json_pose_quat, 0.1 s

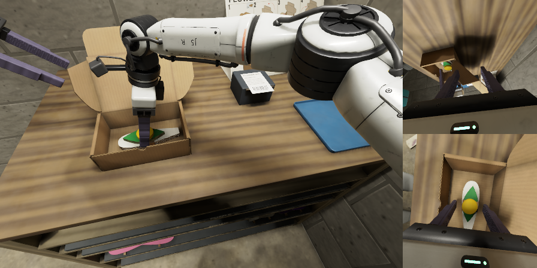R 498 140 869, -3 22 -98, 99 16 0, 80. L 593 337 1005, 20 -67 -72, 98 17 11, 66. Base. Head -3 50. Camera 147 -4 1263, 64 -3 -77, -5 -100 0
{"right": {"position": [0.498, 0.140, 0.869], "rotation": [0.083, -0.644, -0.757, -0.073], "gripper": 0.080}, "left": {"position": [0.593, 0.337, 1.005], "rotation": [0.318, 0.611, 0.696, -0.202], "gripper": 0.066}, "base": [0.000, 0.000, 0.000], "head": [-0.053, 0.873]}

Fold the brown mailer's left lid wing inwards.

{"right": {"position": [0.498, 0.140, 0.867]}, "left": {"position": [0.594, 0.335, 1.005], "rotation": [0.317, 0.612, 0.694, -0.209]}, "head": [-0.051, 0.872]}
